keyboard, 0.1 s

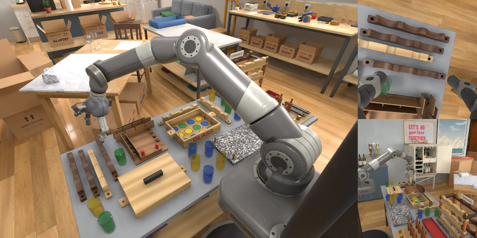R -403 583 681, -32 94 -9, -67 -15 72, 109, tips 0 -67 176, 30 125 157, 0 65 178, -30 124 157. Base. Camera 784, -2 62 79, 100 3 0

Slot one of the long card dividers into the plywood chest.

B 0 0 -1.1
